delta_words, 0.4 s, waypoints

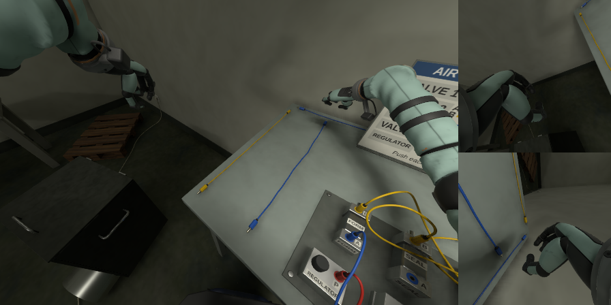R 397 312 536, 41 77 49, -77 0 64, 12, tips 14 22 91, 15 57 92, 5 37 62. L -200 173 330, -7 100 1, -15 0 -99, 12, tips 14 -22 91, 15 -57 92, 6 -37 62. Base. Head 9 33. Camera 425, -2 72 69, 100 3 0

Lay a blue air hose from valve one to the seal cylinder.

R right 23 down 64 away 30 tipaway 5 tipright 4 close 1t500500500m500500500 L right 0 open 1t499501500i500500500m500501499 B500500500
